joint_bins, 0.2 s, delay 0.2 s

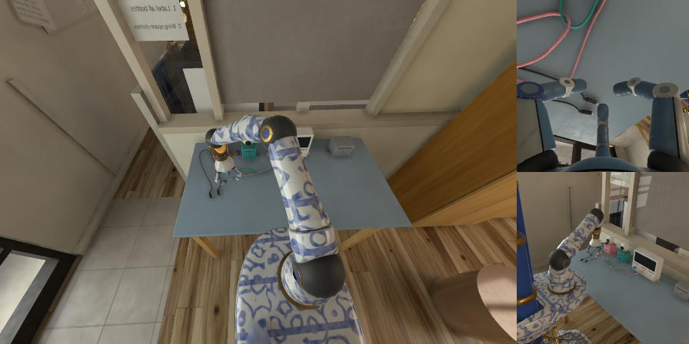R joints -8 58 35 80 146 -63 39, 513 245 71, -12 -10 -99, -97 -20 14, 39, tips 0 -33 135, 21 13 132, -21 12 133. Torso joints 491. Base. Camera 14 145 786, 60 -5 -80, -9 -100 0

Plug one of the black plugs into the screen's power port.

124 141 138 113 123 118 132 56 128 126 129 127 127 128 129 127 128 128 128 128 128
